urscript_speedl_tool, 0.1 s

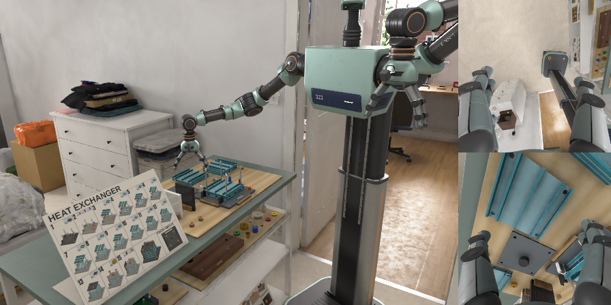R -208 673 1682, 0 100 0, 100 0 -5, 126, tips 0 -81 142, 12 80 143, -12 80 143. L 427 245 935, 0 100 0, -60 0 80, 126, tips 0 75 145, 12 -74 147, -12 -74 147. Base. Camera 759, -1 33 94, 100 3 0

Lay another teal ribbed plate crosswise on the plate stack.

speedl(in_tool([0.005, 0.001, 0.000, 0.00, 0.00, 0.00]), a=5) # right
rq_move(0) # right
set_thumb([0.000, 0.000, 0.000]) # right
set_index([0.000, 0.000, 0.000]) # right
set_middle([0.000, 0.000, 0.000]) # right
speedl(in_tool([-0.006, 0.005, -0.003, 0.00, 0.00, 0.00]), a=5) # left
rq_move(0) # left
set_thumb([0.000, 0.000, 0.000]) # left
set_index([0.000, 0.000, 0.000]) # left
set_middle([0.000, 0.000, 0.000]) # left
set_base([0.000, 0.000, 0.00])
